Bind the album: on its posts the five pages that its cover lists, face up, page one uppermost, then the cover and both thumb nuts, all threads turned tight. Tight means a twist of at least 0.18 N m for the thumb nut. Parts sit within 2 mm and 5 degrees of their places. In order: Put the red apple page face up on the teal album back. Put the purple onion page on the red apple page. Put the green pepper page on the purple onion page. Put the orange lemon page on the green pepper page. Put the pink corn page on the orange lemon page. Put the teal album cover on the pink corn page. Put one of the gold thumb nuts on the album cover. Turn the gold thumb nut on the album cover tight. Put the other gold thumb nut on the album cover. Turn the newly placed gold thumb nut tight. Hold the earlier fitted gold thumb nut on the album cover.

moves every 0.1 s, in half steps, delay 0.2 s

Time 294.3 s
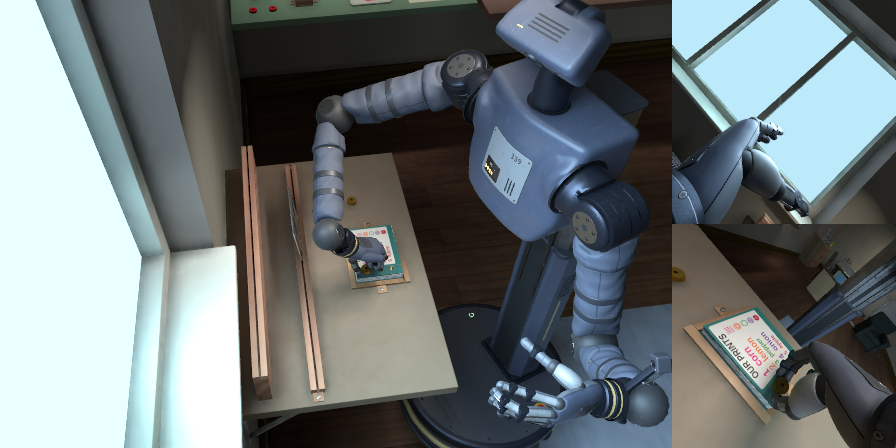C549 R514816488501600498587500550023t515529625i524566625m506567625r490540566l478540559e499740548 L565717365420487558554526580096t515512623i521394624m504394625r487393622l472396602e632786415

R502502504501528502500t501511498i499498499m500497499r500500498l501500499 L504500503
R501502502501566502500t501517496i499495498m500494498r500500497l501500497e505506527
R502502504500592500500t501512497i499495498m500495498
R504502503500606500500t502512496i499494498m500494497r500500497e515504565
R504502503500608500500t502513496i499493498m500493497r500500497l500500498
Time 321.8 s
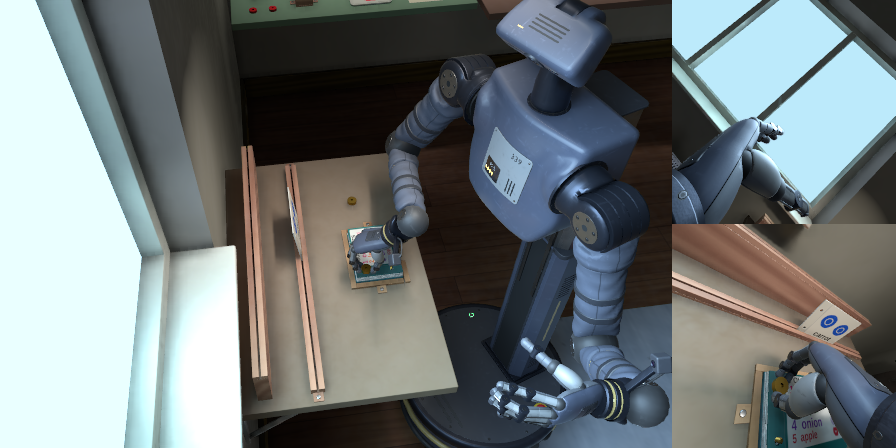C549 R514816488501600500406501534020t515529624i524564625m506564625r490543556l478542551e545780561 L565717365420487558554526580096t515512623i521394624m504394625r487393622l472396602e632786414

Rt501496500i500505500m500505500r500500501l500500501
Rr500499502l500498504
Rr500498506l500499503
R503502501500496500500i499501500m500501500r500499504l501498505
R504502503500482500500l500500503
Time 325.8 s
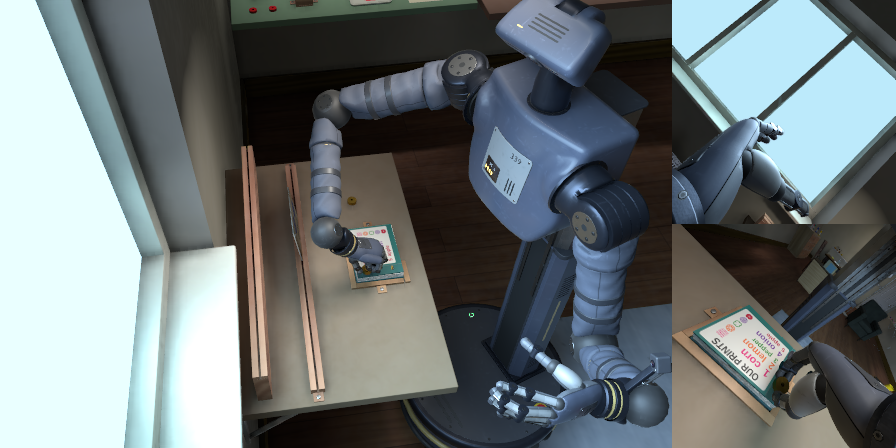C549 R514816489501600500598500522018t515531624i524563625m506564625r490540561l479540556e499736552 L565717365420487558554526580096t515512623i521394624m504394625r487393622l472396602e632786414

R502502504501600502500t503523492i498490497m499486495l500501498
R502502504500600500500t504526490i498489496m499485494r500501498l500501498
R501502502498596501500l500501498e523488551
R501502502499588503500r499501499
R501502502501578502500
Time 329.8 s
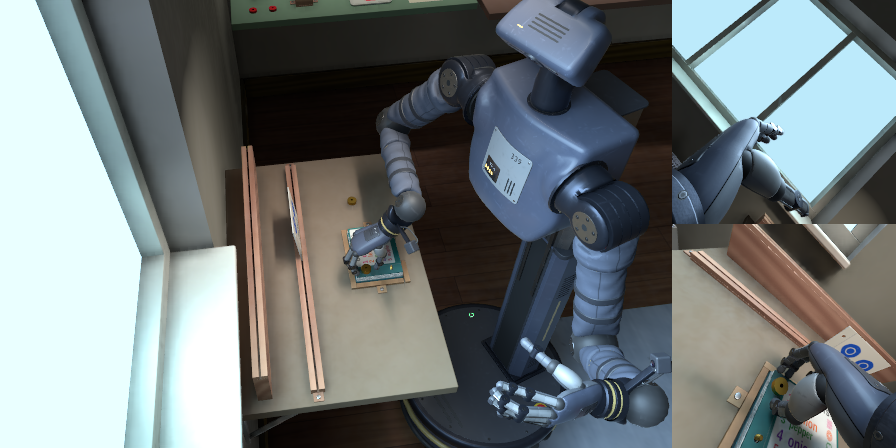C549 R514816488500600500401500484038t514520624i524572625m506573626r490541560l478540555e538770575 L565717365420487558554526580096t515512623i521394624m504394625r487393622l472396602e632786414

Rr500500502
Rr500499502
Rl501500501
Rr500499501
hold
R503502501502492499500t500502500m500498499l500499501
R504502503503478501500t501511498i499495499m500494498r500500498l500500499
R502502504501464502500t500503500i500499500m500498500r500501500l500499500
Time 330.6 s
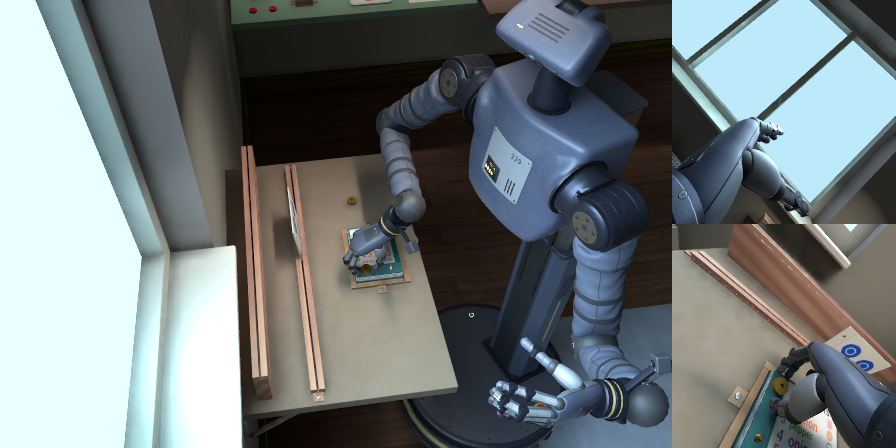C549 R514816488500600500401500484037t515521624i524572625m506573626r490540566l479540559e538770575 L565717365420487558554526580096t515512623i521394624m504394625r487393622l472396602e632786414

R502502504500452500500t501512497i499494499m500494498r500500498l500500499
R502502504499446498500t500496501i500496501m500496501r500500501l500500501
R501502502498444501500i500490501m500490501
R501500502498446501500t499500501i500502501m500502501
R503500501500448500500t501516497i499496498m500496498r500500498l501500498
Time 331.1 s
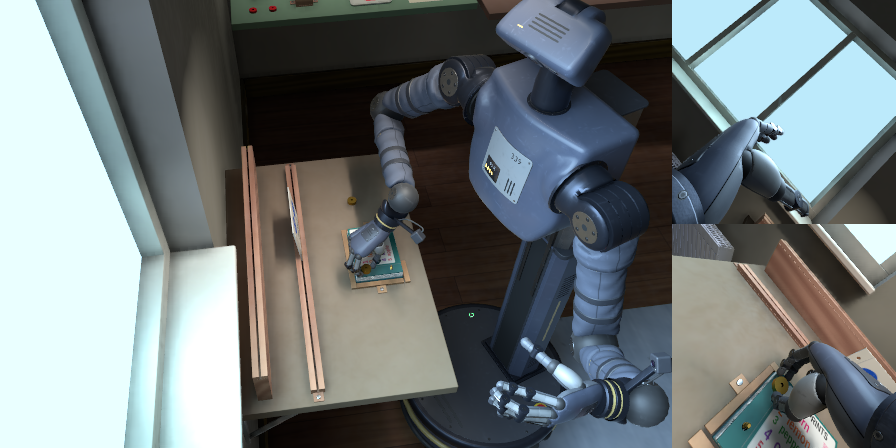C549 R514817489500600501413501450023t516528623i523567625m506566624r490540565l478539559e534761583 L565717365420487558554526580096t515512623i521394624m504394625r487393622l472396602e632786414

R504502503500466500500t502527492i499492496m500492495r500500497
R501502502498504501500t503531489i499486496m500487495r500500497l501500497e486500487
R502502499498532501500t502528489r500500497l501500497
R502502499500542500500i498487496r500500497
R502502499500544500500t504528489r500500497l500500498
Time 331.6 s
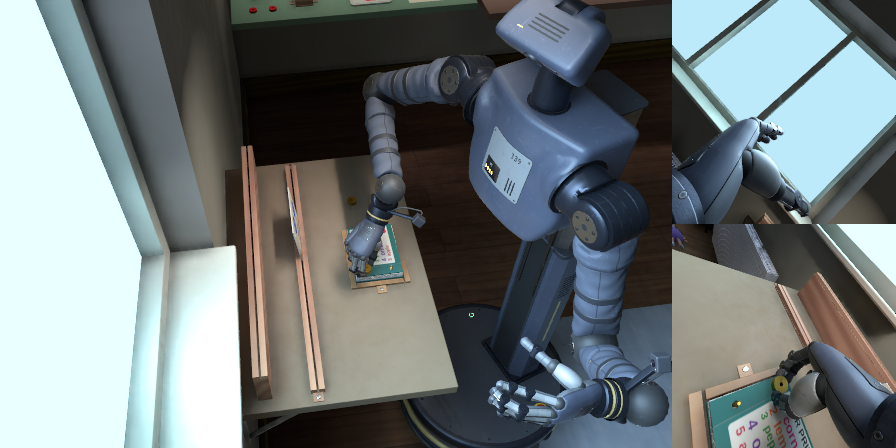C549 R514816489499600501433500425018t516530624i524564625m506563624r490540563l479539557e530752588 L565717365420487558554526580096t515512623i521394624m504394625r487393622l472396602e632786414

R500502500500544500500t507528489m499488495r500500497l500500498
R501502502500544500500t509528489i498489496l500500498
R499502503501544502500t511528489i498490496m498486494r500501497l500501498
R499502503501544502500
R499502503501546502500e505538450
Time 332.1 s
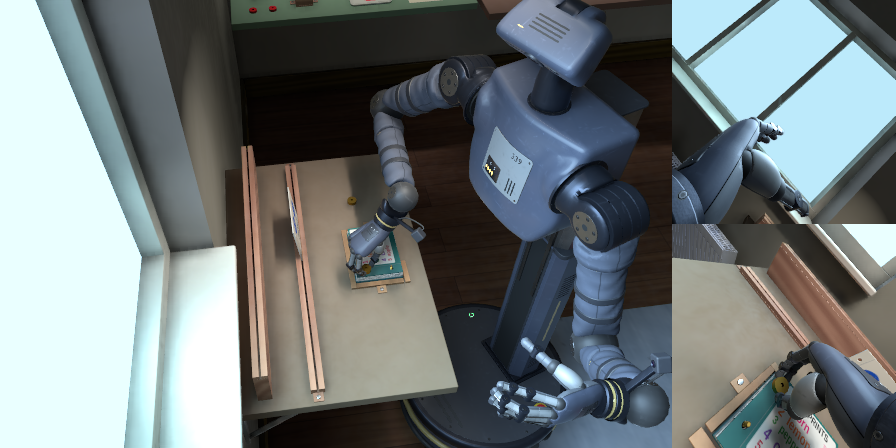C549 R514816488500600500410500456017t510531624i524562624m507564625r490540559l479539554e535763582 L566717365420487558554526580096t515512623i521394624m504394625r487393622l472396602e633786414

R498502505500538500500t509528489r499501499l500501499
R498500505500520500500
hold
Rt511527489i497491497r500501499l500501499
hold
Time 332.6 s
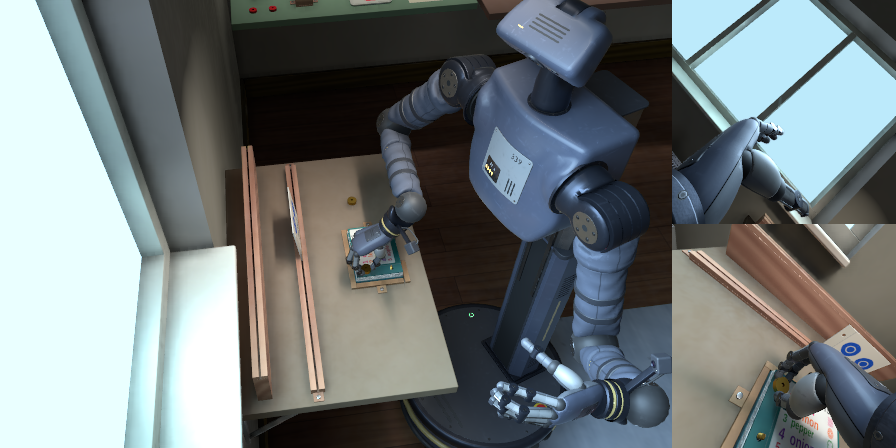C549 R514816488500600500401500486016t512532624i525561624m505564625r490541557l478541552e538770575 L566717365420487558554526580096t515512623i521394624m504394625r487393622l472396602e633786414

R501500502500500500500
hold
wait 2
R503500501500500500500
hold
hold
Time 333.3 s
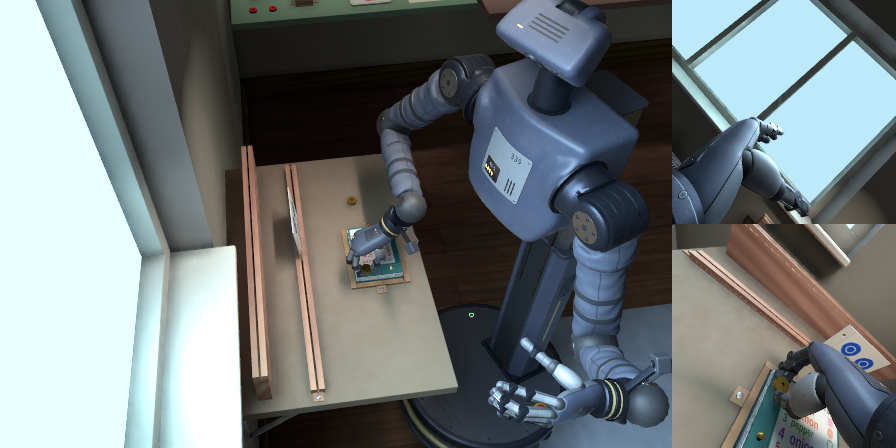C549 R515816488501600500401501485016t513532624i525561624m505564625r490542556l478542551e538770575 L565717365420487558554526580096t515512623i521394624m504394625r487393622l472396602e632786414

Rt511527489i497489496m501485493r500501500
Rt508521493i498492497m501488495
R499502503501504502500t503507498i499497499m500496498
R497502504501506502500t499499500i500501500m499501500r500499500
Rt499499500i500503500m499502500
R500502504t500498499i500504500m499504500
Rt501498499i500504500m500505500
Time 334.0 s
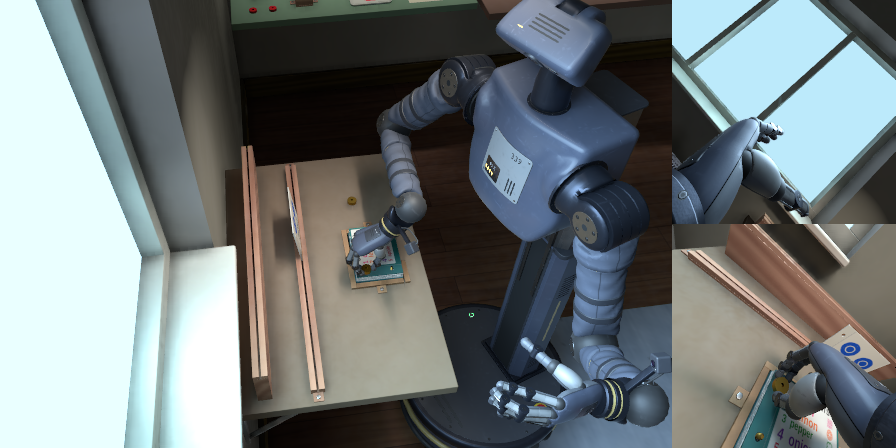C549 R514816488500600500401500487019t514529624i525562624m505565625r490543556l478542551e539770575 L566717365420487558554526580096t515512623i521394624m504394625r487393622l472396602e632786414

Rt501492500i500508501m501506501r500499504l500498504
Rt501492501i499506501l500499503
Rt501495501i499505501r500499507l501498506
Rm501501500l501500503
Rr500500504l500500503
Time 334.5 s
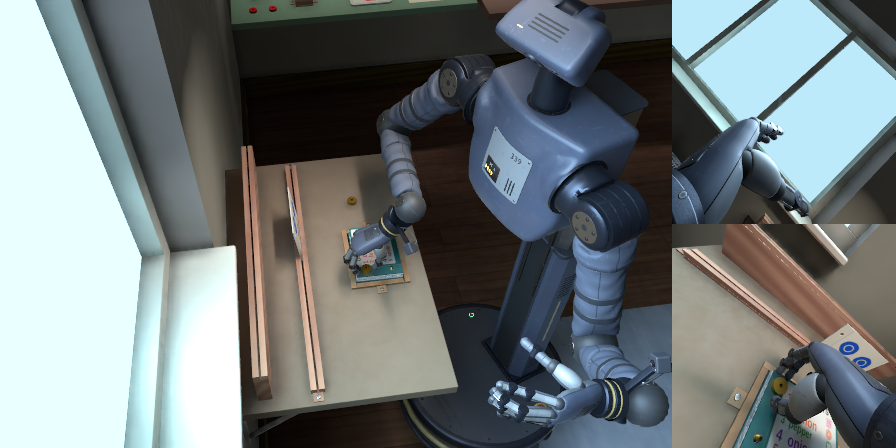C549 R514816489500600500401500487034t514522624i525571625m505571626r490541559l478541553e539770575 L565717365420487558554526580096t515512623i521394624m504394625r487393622l472396602e632786414

Rt500501500r500500502l500500502
Rr500500502
hold
Rr500500501l500500501
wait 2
R503488501l501499501
R503474505
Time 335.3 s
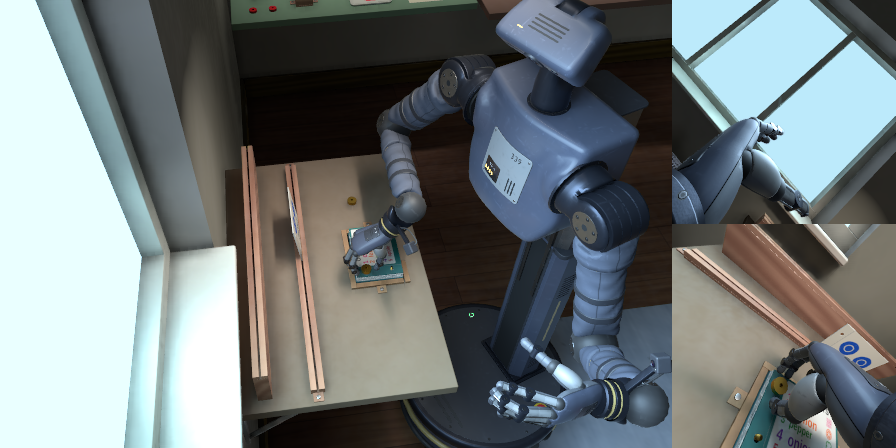C549 R514816489500600500401500487036t515521624i524572626m506572626r490540566l478540559e539770575 L565717365420487558554526580096t515512623i521394624m504394625r487393622l472396602e632786414

R499462523501498502500
R495458550501496502500
R493474579500494500500
R491492601500492500500e490406594
R491502609500492500500e492384595
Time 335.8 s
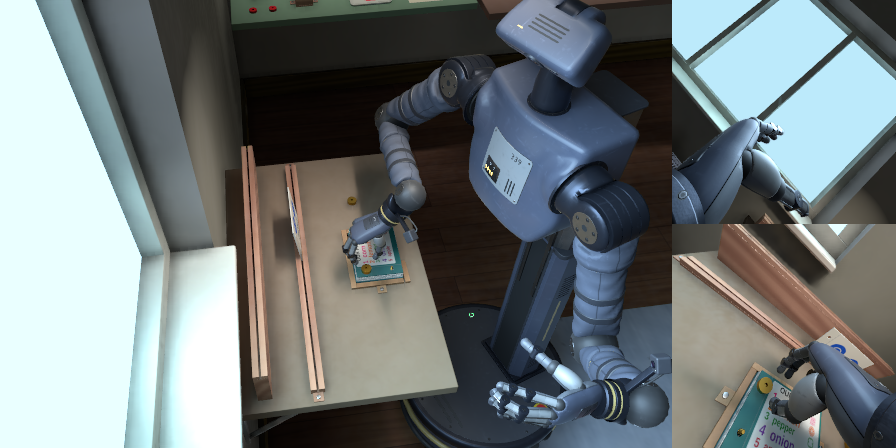C549 R513808494499600501401500486036t515521624i524572626m506572626r490540566l479539560e537766580 L565717365420487558554526580096t515512623i521394624m504394625r487393622l472396602e632786414

R490506612500492500500
R489508610500492500500
R489510610500492500500
R490512612500492500500
R490516612502494499500
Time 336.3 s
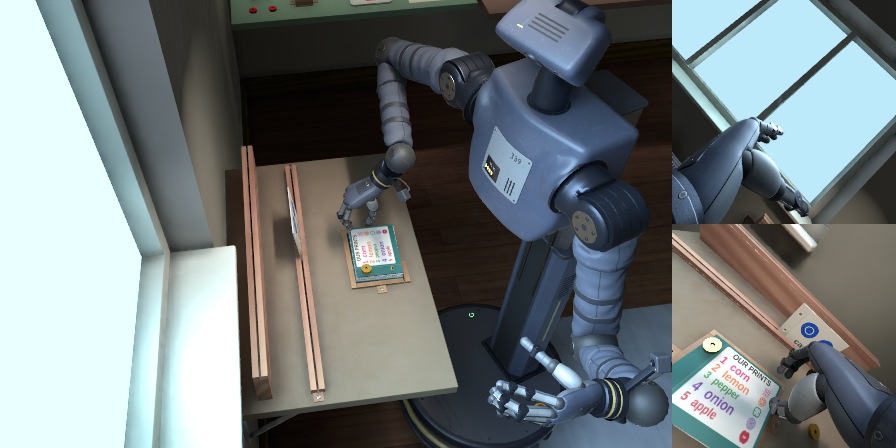C549 R510808522500600500402500478036t515521624i524572626m506572626r490540566l479539560e538732606 L565717365420487558554526580096t515512623i521394624m504394625r487393622l472396602e632786414

R491516605503494501500
R493516592501494502500
R497512570500496500500
R499508544500498500500
R503504521
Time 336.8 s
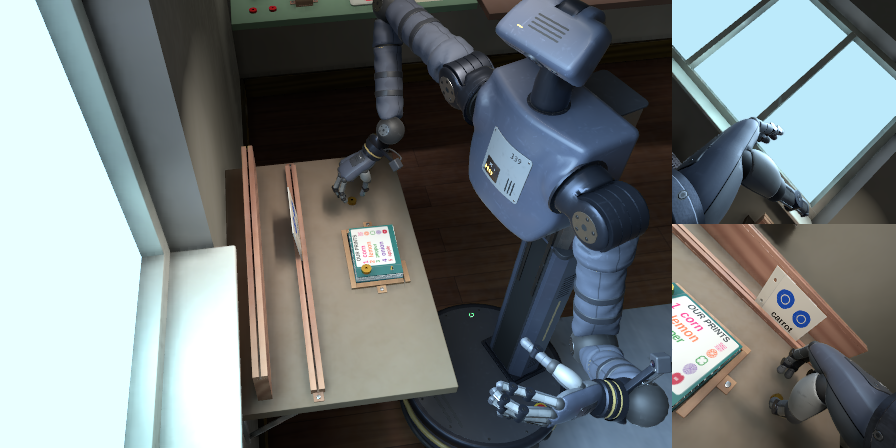C549 R507811550500600501404500471036t515521624i524572626m506572626r490540566l479539560e536700609 L565717365420487558554526580096t515512623i521394624m504394625r487393622l472396602e632786414

hold
R506502506
hold
R505504504
R505514504
R505526504
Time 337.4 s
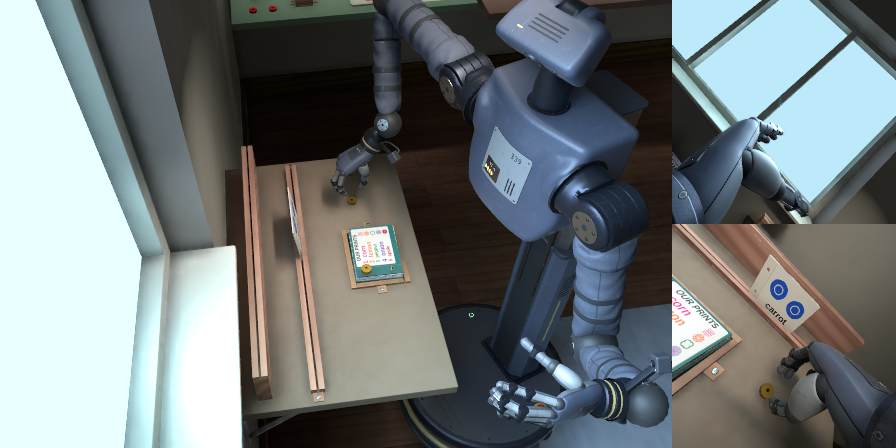C549 R506812556500600501404500471036t515521624i524572626m506572626r490540566l479539560e536697609 L565717365420487558554526580096t515512623i521394624m504394625r487393622l472396602e632786414

R503542505500498500500
R504552507t500505500i500495500m500495500
R506544506t500512500i500487500m500487500
R505530504t500512500
R503516505t500504499i499497499m500498499
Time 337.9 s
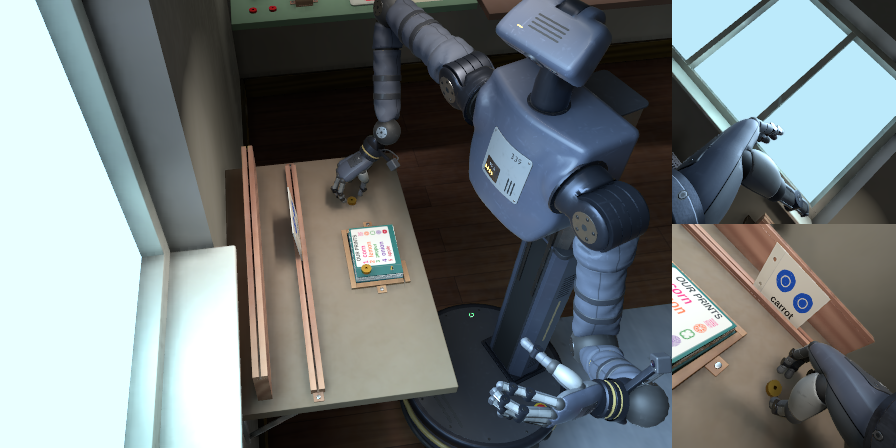C549 R506820556500600501405500470035t515522624i524572626m506572626r490540566l479539560e537706610 L565717365420487558554526580096t515512623i521394624m504394625r487393622l472396602e632786414

Rt501508497i499497498m500499498r500500498l500500498
R505504504t502514495i499495497m500497497r500500497
Rt502514496i499493498m500495498l501500497
Ri499492498r500500497
Rt501512497r500500497l501501497
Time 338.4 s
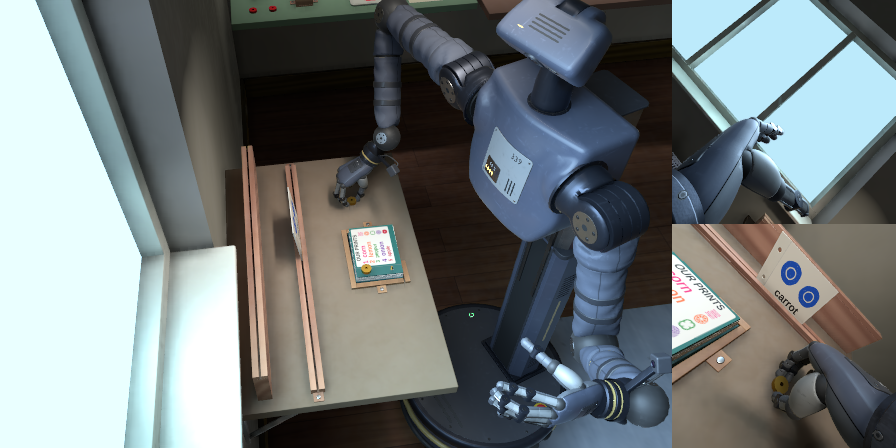C549 R506824556500600501405500470019t515530624i524564625m506563625r490540564l479539558e537710610 L565717365420487558554526580096t515512623i521394624m504394625r487393622l472396602e632786414

hold
Rr500500497l500500498
R505490504t502512497l500500498
R505476502498496501500r500501497l500500498
R508466493500484500500
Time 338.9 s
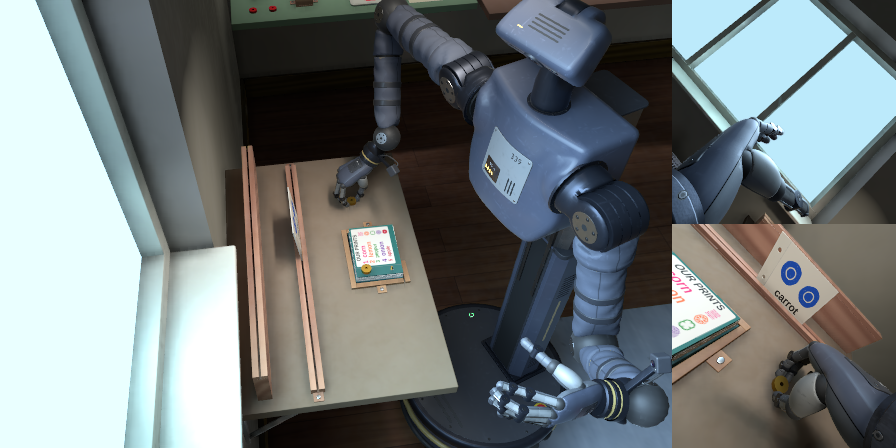C549 R506824556500600501405500470018t514530624i524564625m507563625r490540560l479540555e537710610 L565717365420487558554526580096t515512623i521394624m504394625r487393622l472396602e632786414

R513460486503474501500l500501498
R516458480501468502500r499501498
R518460474500464500500
R520468466499462498500
R525478457500462500500t503512497r500502499l500501499
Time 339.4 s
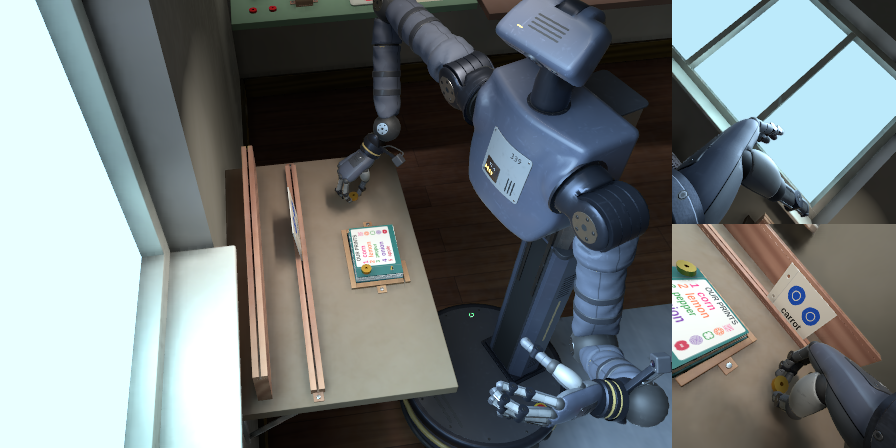C549 R508814552500600501411500454018t514530624i524564625m507563625r490541557l479541552e536699609 L565717365420487558554526580096t515512623i521394624m504394625r487393622l472396602e632786414

R529490448500462500500
R531498444499462498500
R531498444500462500500
R534498445500462500500
R534498445500464500500
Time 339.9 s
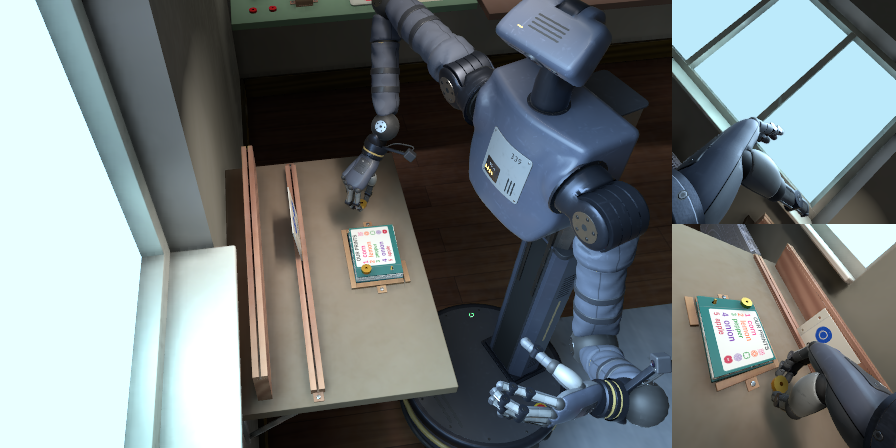C549 R513809537500600501434501425018t515530624i524564625m507563625r490543556l478542551e535699609 L565717365420487558554526580096t515512623i521394624m504394625r487393622l472396602e632786414

R533498443500464500500
R534498441500462500500e516592500
R533498439498462501500e509594491
R529498436498462501500e499598478
R531500435498462501500
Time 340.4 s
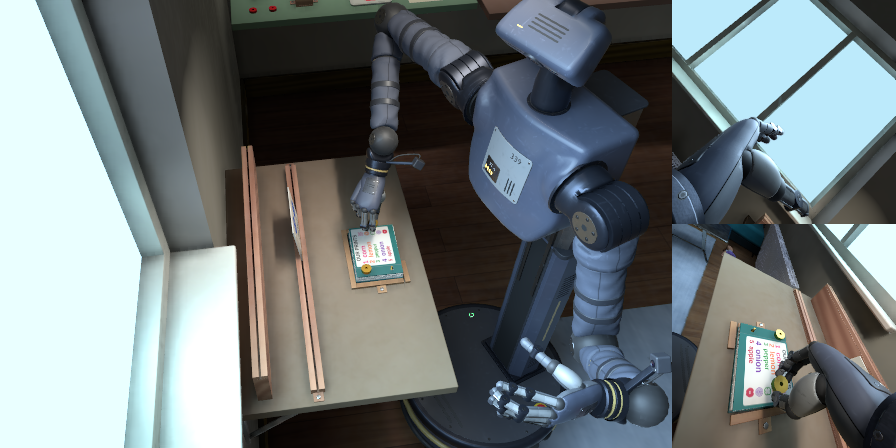C549 R520808519501600501463501407018t515530624i524564625m507563625r490543555l478542550e538716610 L565717365420487558554526580096t515512623i521394624m504394625r487393622l472396602e632786414

R530498434498460501500
R528498435500462500500
R527500440500464500500
R524500448500468500500
R518500463501478502500
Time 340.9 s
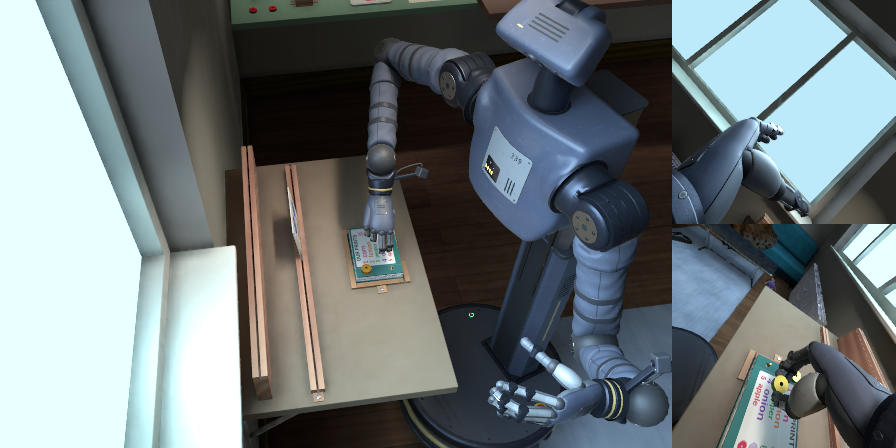C549 R527807500500600500499500400018t515530624i524564625m507563625r490543555l478542550e536738602 L565717365420487558554526580096t515512623i521394624m504394625r487393622l472396602e632786415

R513500477501488502500
R507502492500494500500
hold
hold
hold
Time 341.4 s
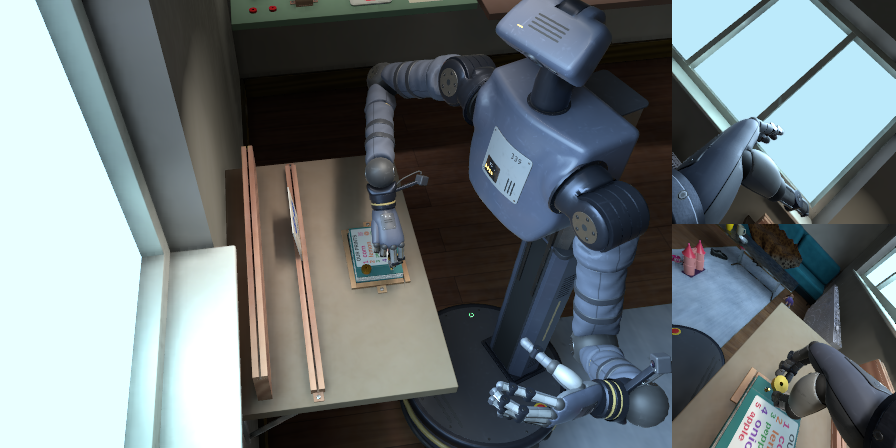C549 R530807490500600500518500402018t515530624i524564625m507563625r490543555l478542550e532748594 L565717365420487558554526580096t515512623i521394624m504394625r487393622l472396602e632786415

hold
R503512501
R503522501
R503530501
R503532501t501512496m499496499
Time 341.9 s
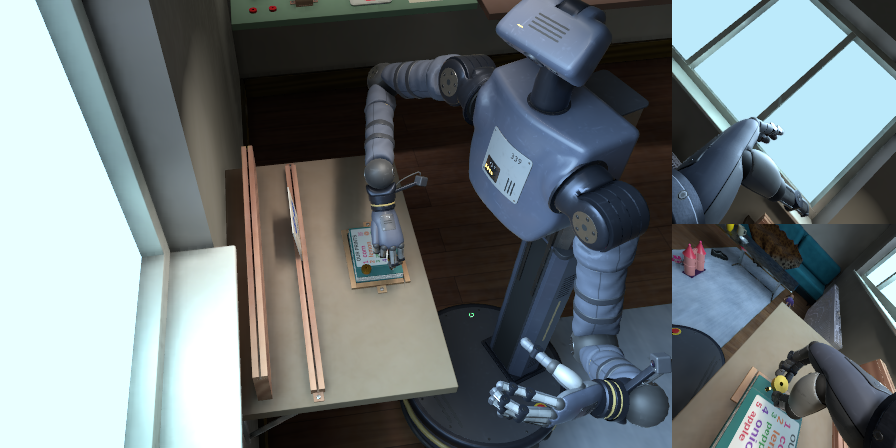C549 R530808490500600500518500402018t515530624i524564625m507563625r490543555l478542550e533748594 L565717365420487558554526580096t515512623i521394624m504394625r487393622l472396602e632786415

R503528501
R503520501
R504516503
R504512503
R503508501
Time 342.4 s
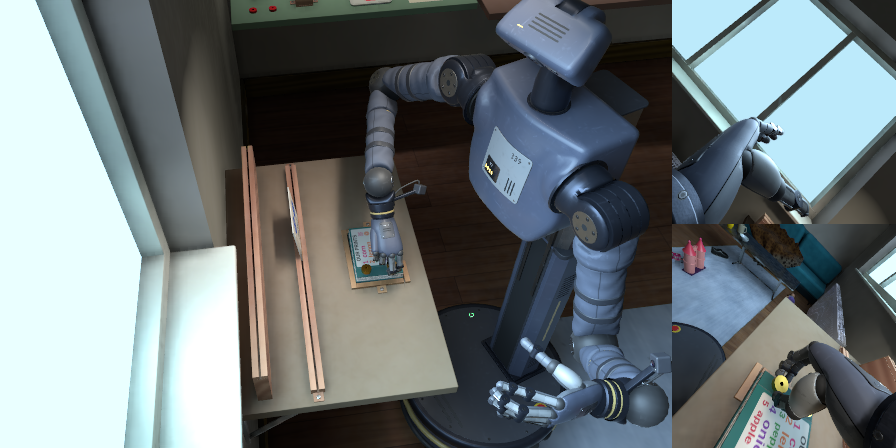C549 R530815490500600500518500402018t515530624i524564625m506563625r490543555l478542550e534751593 L565717365420487558554526580096t515512623i521394624m504394625r487393622l472396602e632786415

hold
hold
R503500501500500500500
Ri498492498m501498500
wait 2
R503504501501522502500t502514496m500497498
R503506501501548502500t502515496i498491497m500496498
R505506502500568500500
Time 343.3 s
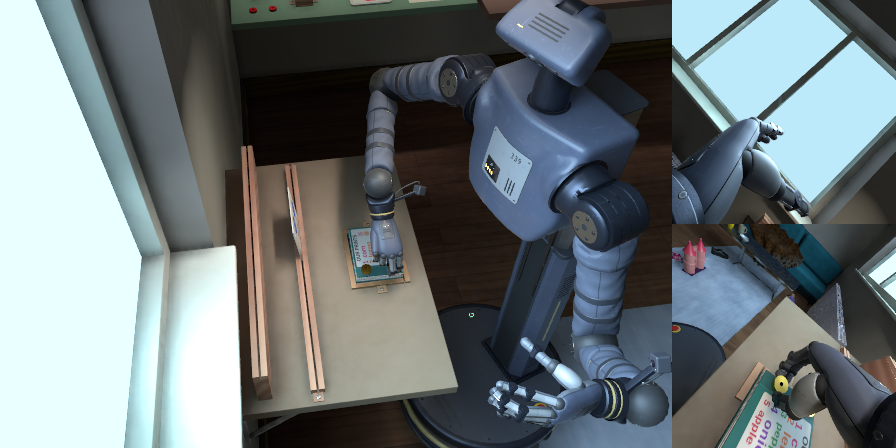C549 R530816490500600500518500402018t515530624i524564625m506563625r490543555l478542550e534751593 L565717365420487558554526580096t515512623i521394624m504394625r487393622l472396602e632786415

R504504500500582500500
R504504500501594502500
R503504501501602502500e630594446
R503504501501604502500t504517495i499492498
R503504501501604502500
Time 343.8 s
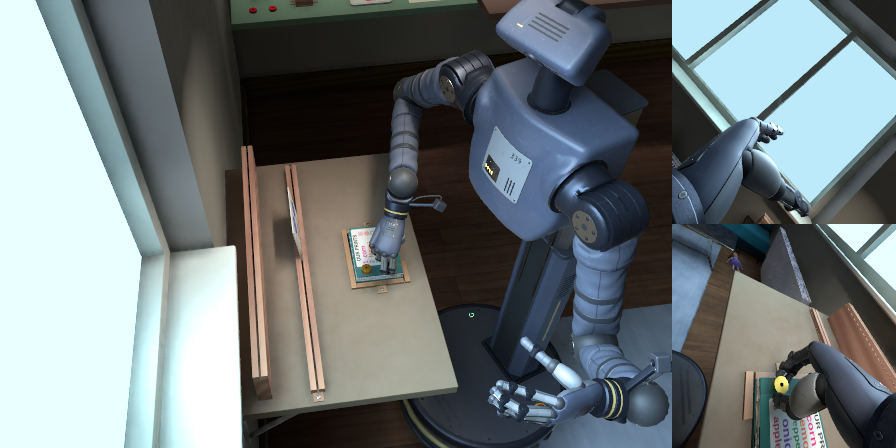C549 R530816490500600500454500411018t513529624i523563625m507562624r490543555l478542550e554762593 L565717365420487558554526580096t515512623i521394624m504394625r487393622l472396602e632786415

R500504500501604502500
R500504500501600502500t503512497i499494498m500497499e589558363
R503504501503582501500t501504499i500498499m500499500e545542382
R502504499502558499500t500499500i500501500m500501500e500532416
R500504500500532500500t500498500i500502500m500502500
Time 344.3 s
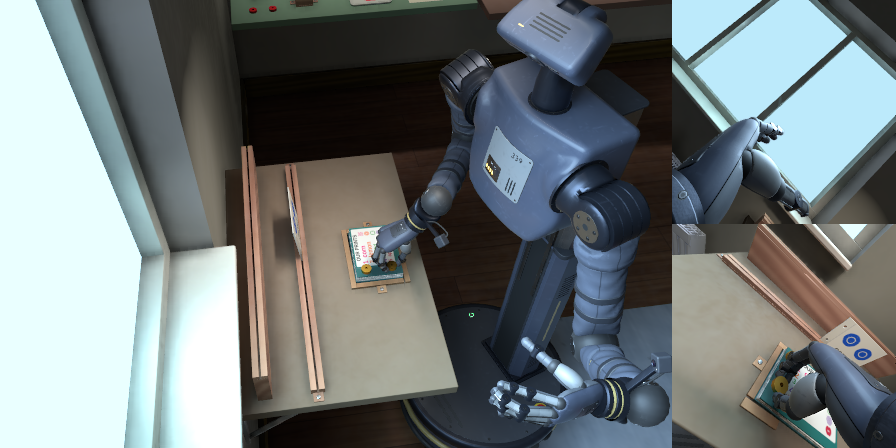C549 R530816490500600499401500487018t513529624i523563625m507562624r490543555l478542550e591780569 L566717365420487558554526580096t515512623i521394624m504394625r487393622l472396602e632786415

Rt501497500i500504500m500503500
Rt501497500i500505500m500505500
Rt502497500i500505500m500505500r500498504l500499503
Rt502497500m500504500
R503502501502498499500t502499500r500498507l501498506
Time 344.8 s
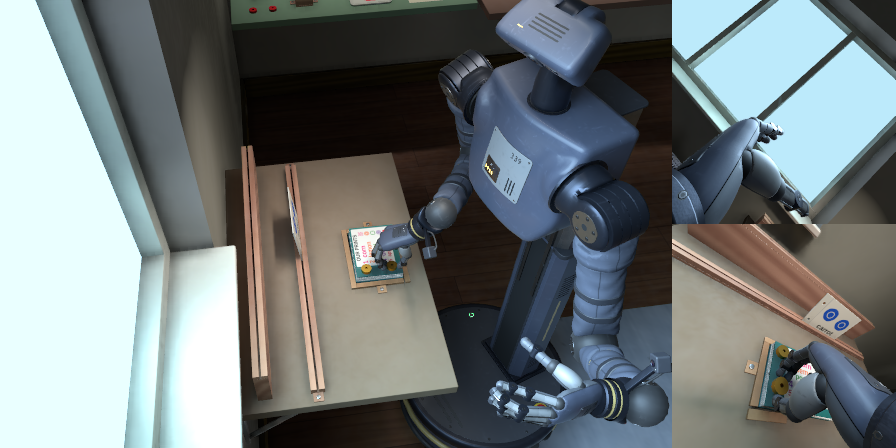C549 R530816490500600500401500515026t513525624i524567625m507566625r490543555l478542550e594783560 L565717365420487558554526580096t515512623i521394624m504394625r487393622l472396602e632786415

R504500503500486500500r500500504l500499503
R504498503500466500500r500500502e453500530
R502500504501436502500r500500502l500500502
R502502504500408500500
R502502504500396500500r500500502e366452600
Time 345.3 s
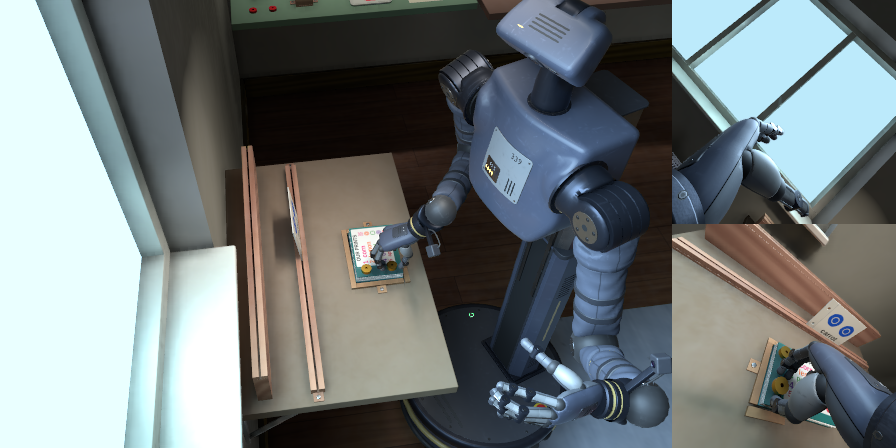C549 R531816490500600500400500502032t515523624i524570625m507570625r490541562l478540556e591782565 L566717365420487558554526580096t515512623i521394624m504394625r487393622l472396602e632786415

R501502502498396501500r500500502l501500502
R503502501497396499500
R503502501499396498500
R502502504499400498500r500499501
R500500504499404498500
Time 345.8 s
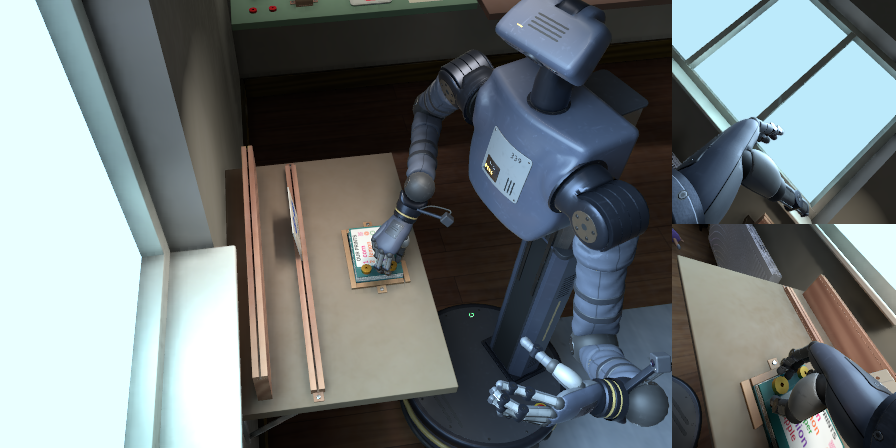C549 R531816490499600500439500421032t515523624i524570625m507570625r490541565l479539559e560766591 L565717365420487558554526580096t515512623i521394624m504394625r487393622l472396602e632786415

R499500503499406498500
R500500500497408499500
R500500500497406499500
R503500501499400498500
R504500498499396498500
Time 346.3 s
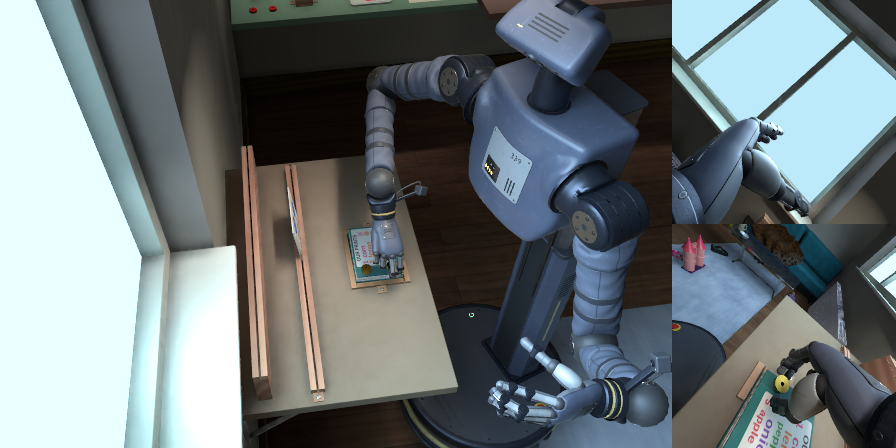C549 R530816491499600500526500403032t515523624i524570625m507570625r490540566l479539559e530749592 L565717365420487558554526580096t515512623i521394624m504394625r487393622l472396602e632786415

R504500498499394498500
R504500498500392500500
R504500498500394500500
R504500498502394499500
R502500499503394501500
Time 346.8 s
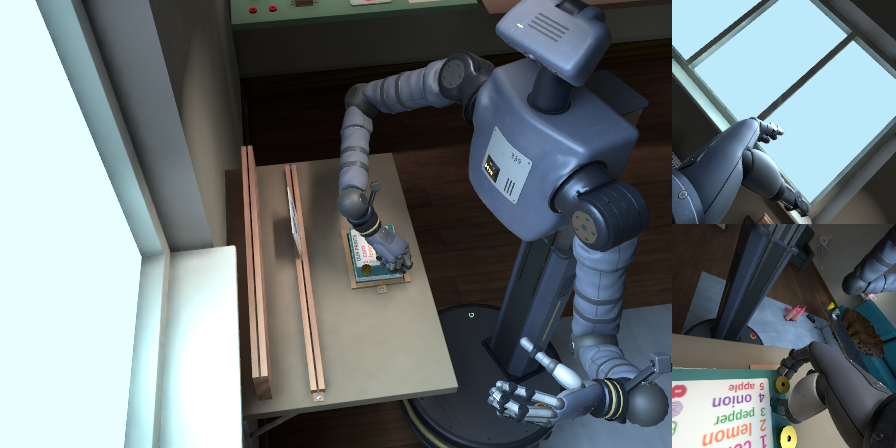C549 R530816491500600499594500467032t515523624i524570625m507570625r490540566l479539559e516752574 L565717365420487558554526580096t515512623i521394624m504394625r487393622l472396602e632786415

R502500499501394502500
R503500501501394502500e468490399
R504500498503394501500t500507500i500493500m500496500e454458395
R502502499503394501500t500510500i500491500e451436392
R500502500501408502500t500504500i500496500m500496500
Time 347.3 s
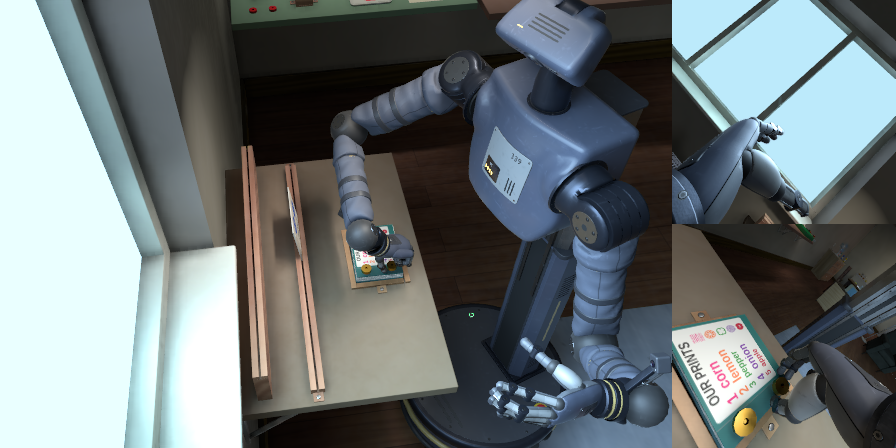C549 R531816491500600499579500562032t515523624i524570625m507570625r490540566l479539559e507753550 L565717365420487558554526580096t515512623i521394624m504394625r487393622l472396602e632786415

R503500501500430500500t500498500i500496500m500496500
Ri499500500m500496500
R504500503500514500500t500501500m500501500
R501502502500556500500t500509499i499497499m500499499r500500499l500500499
R501502502500586500500t501515497i500494498m499495498r500500497l500500497
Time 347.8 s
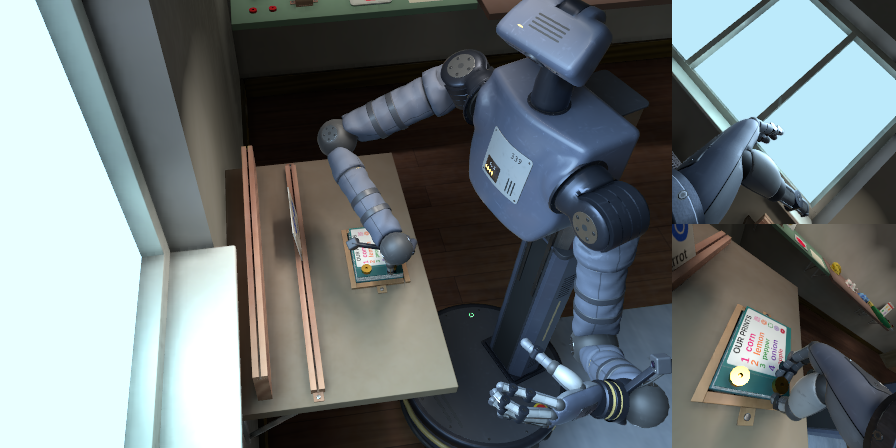C549 R530816490501600500518500598023t515526624i524564626m507564625r490540566l479539559e501744533 L565717365420487558554526580096t515512623i521394624m504394625r487393622l472396602e632786415

R504502503500600500500t501512497m499495498
R504502503500604500500i499493498m499493498r500500497
R504502503500604500500t502511497r500500497l501501498
R504502503500604500500r500500497l501501498
R503502501500602500500t502512497r500500497l501501498e521496577
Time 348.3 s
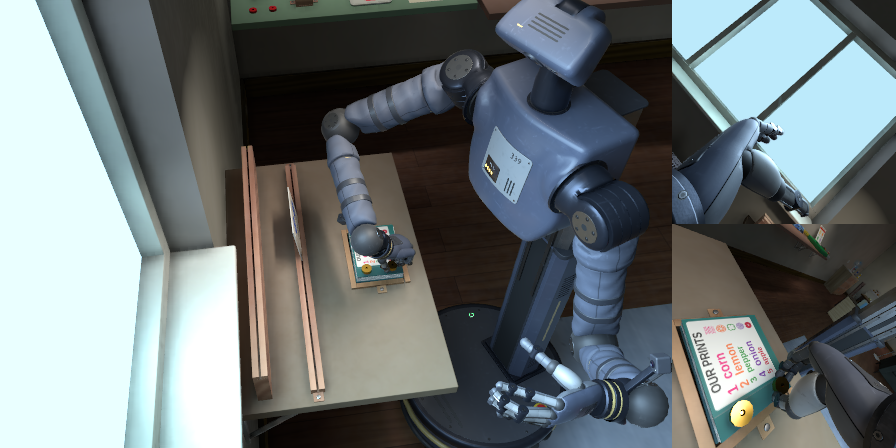C549 R530816490500600500582500557019t515530624i524563625m506565625r490540563l479540556e503747549 L565717365420487558554526580096t515512623i521394624m504394625r487393622l472396602e632786415

R501502502500602500500t501511497m500495498r500500497l500500498
R501502502498604501500t502513496i499493498m500494498l500500498
R501502502498604501500t502514496i499492498m500493497r500501497l500500498
R501502502498598501500t502516495i499491497m500492497l500501498
R503502501501590502500
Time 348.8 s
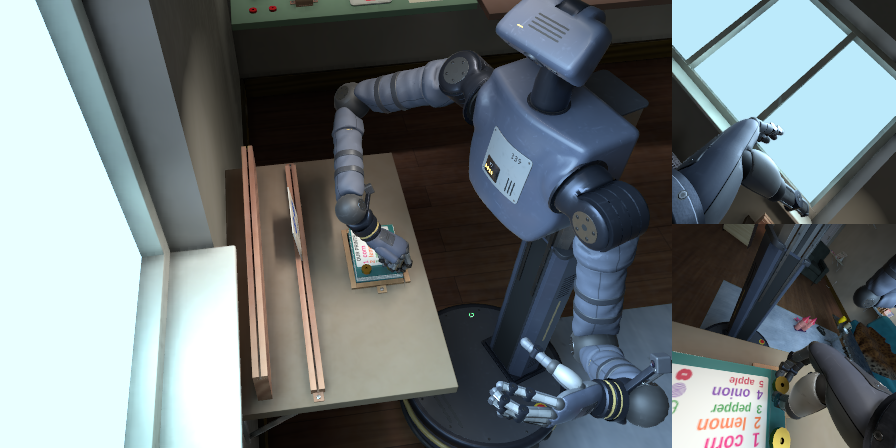C549 R531816491500600500593500462018t515530624i524563625m506565625r491540559l479540553e512746573 L565717365420487558554526580096t515512623i521394624m504394625r487393622l472396602e632786415

R503502501501580502500r499501499
R503502501498574501500
R503502501498572501500
R503502501501570502500t501513496i498492498r500502499
R503502501501572502500t501510497i498494498m500494498
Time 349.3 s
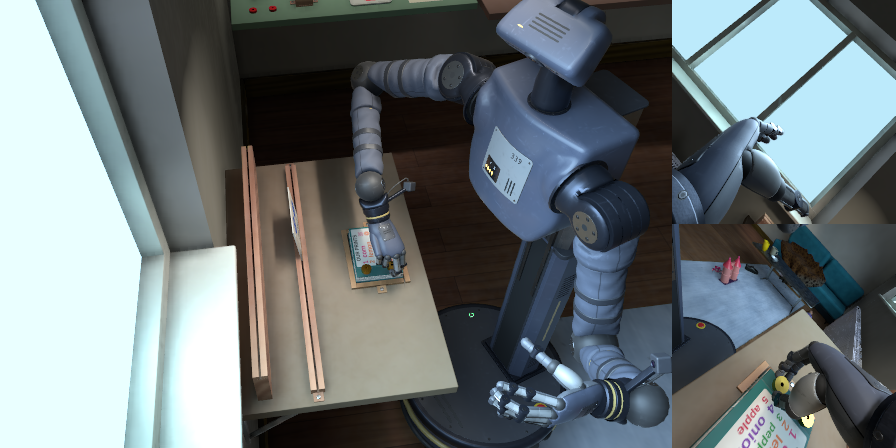C549 R530816491500600500534500406018t515531624i524563625m506565625r490541556l478541551e523743590 L565717365420487558554526580096t515512623i521394624m504394625r487393622l472396602e632786415

R503502501500578500500
R501502502500584500500
R501502502501594502500
R501502502501600502500e576592456
R501502502501604502500
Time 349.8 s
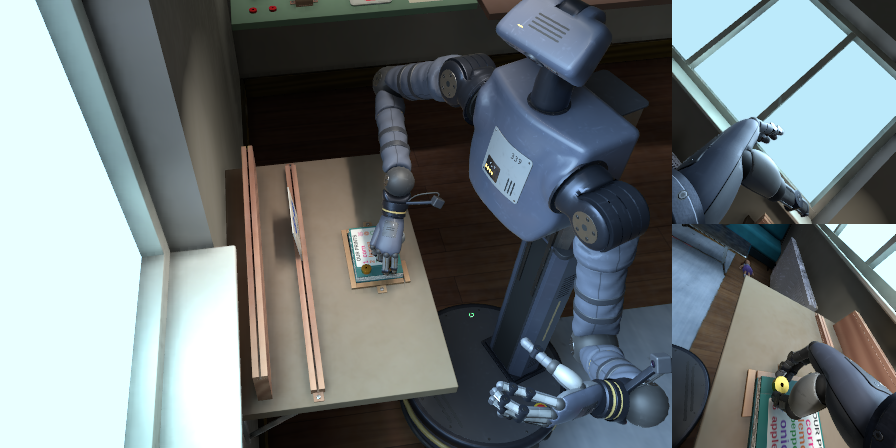C549 R531816490501600500464500407019t515530624i524563625m506564625r490543556l478542551e538753594 L565717365420487558554526580096t515512623i521394624m504394625r487393622l472396602e632786415

R501502502501604502500e585598413
R501502502502604504500t501512497i499493498
R502502504504592503500t500506499i499497499m500497499e566572391
R502500504503572501500t500501500i500501500m500501500
R502500504501544502500t500499500i500502500m500502500
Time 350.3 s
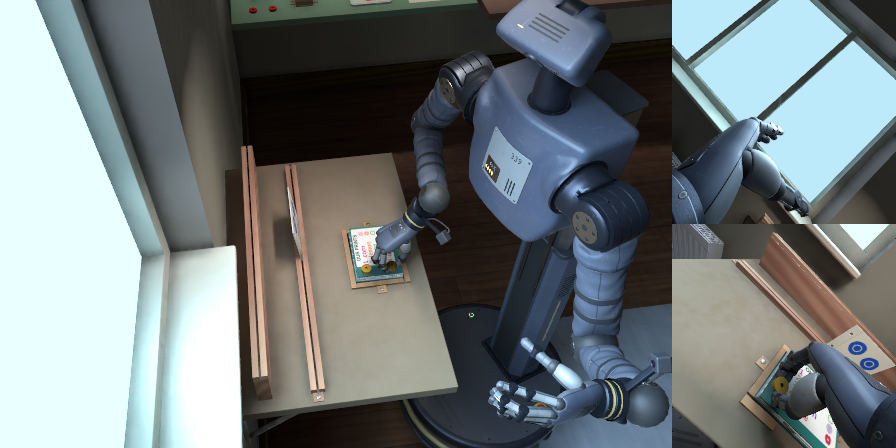C549 R530816490500600499402500478019t516529624i524562625m506564625r490543556l478542551e565777578 L565717365420487558554526580096t515512623i521394624m504394625r487393622l472396602e633786414

R502502504501518502500t501498500i500503500m500503500
Rt501497500i500504500m500504500
Rt500497499i500504500m500504500
hold
Rt500498500i500502500r500499502l500499503
